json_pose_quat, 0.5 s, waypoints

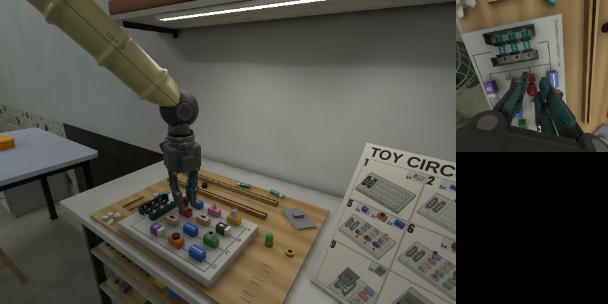R 712 -425 886, 0 0 -100, 59 -81 0, 21. Camera 197 -602 1213, 93 12 -35, 13 -99 1
{"arm": {"position": [0.712, -0.425, 0.886], "rotation": [0.002, -0.951, -0.309, 0.001], "gripper": 0.021}}

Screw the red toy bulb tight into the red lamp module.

{"arm": {"position": [0.713, -0.427, 0.886], "rotation": [0.002, -0.621, -0.784, 0.000]}}
